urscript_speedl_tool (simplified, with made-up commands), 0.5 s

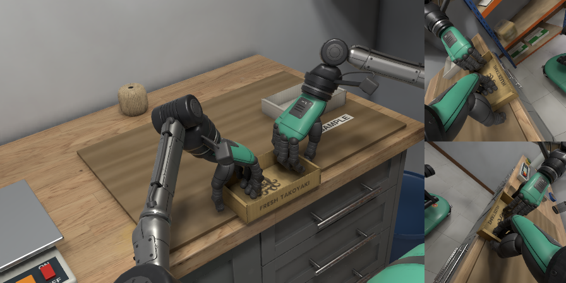R 136 546 764, 9 99 5, -83 11 -55, 2, tips 16 43 122, 21 60 123, 4 60 123, -12 60 121, -28 61 109. L -3 552 679, -7 100 -4, -83 -8 -55, 56, tips 15 -11 124, 21 -82 125, 4 -82 125, -12 -83 121, -27 -86 109. Base. Camera 583, -5 53 85, 100 9 0

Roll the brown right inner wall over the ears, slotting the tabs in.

right: speedl(in_tool([-0.003, 0.000, 0.000, 0.00, 0.00, 0.00]), a=5)
right: rq_move(255)
right: set_thumb([0.000, 0.000, 0.000])
right: set_index([-0.001, -0.002, 0.001])
right: set_middle([-0.001, -0.003, 0.001])
right: set_ring([0.000, 0.000, 0.000])
right: set_little([0.000, 0.000, 0.000])
left: speedl(in_tool([0.000, 0.004, -0.030, 0.00, 0.00, 0.00]), a=5)
left: rq_move(99)
left: set_thumb([0.000, 0.000, 0.000])
left: set_index([0.001, 0.000, -0.002])
left: set_middle([-0.002, -0.003, -0.001])
left: set_ring([0.000, 0.000, 0.000])
left: set_little([0.000, 0.000, 0.000])
set_base([0.000, 0.000, 0.000])
